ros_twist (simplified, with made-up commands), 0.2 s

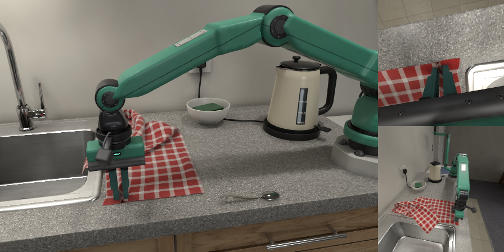R 426 471 15, 0 0 -100, 67 74 0, 9. Camera -6 842 400, 52 -76 -38, -83 -56 -1

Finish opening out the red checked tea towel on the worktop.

twist: {linear: {x: 0.000, y: 0.000, z: 0.000}, angular: {x: 0.00, y: 0.00, z: 0.05}}
gripper: {position: 0.004}
